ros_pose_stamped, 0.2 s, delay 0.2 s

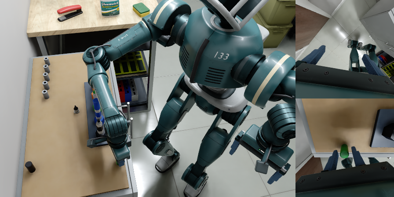R 476 -46 48, 0 0 -100, -34 -94 0, 40. L 298 320 276, 0 0 -100, 0 -100 0, 110. Base. Camera 751 322 939, -48 -43 -77, -70 71 4
right_pose: {position: {x: 0.4756, y: -0.0456, z: 0.0477}, orientation: {x: 0.985, y: -0.174, z: -0.001, w: 0.001}}
right_gripper: {position: 0.0399}
left_pose: {position: {x: 0.2982, y: 0.3196, z: 0.2765}, orientation: {x: 1.000, y: 0.000, z: 0.000, w: 0.000}}
left_gripper: {position: 0.1100}
base: {forward: 0.0000, left: 0.0000, turn_left: 0.000}

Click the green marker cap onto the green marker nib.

right_pose: {position: {x: 0.4757, y: -0.0454, z: 0.0405}, orientation: {x: 0.985, y: -0.174, z: 0.000, w: 0.000}}
left_pose: {position: {x: 0.2980, y: 0.3197, z: 0.2765}, orientation: {x: 1.000, y: 0.000, z: 0.000, w: 0.000}}
base: {forward: -0.0001, left: -0.0002, turn_left: 0.000}
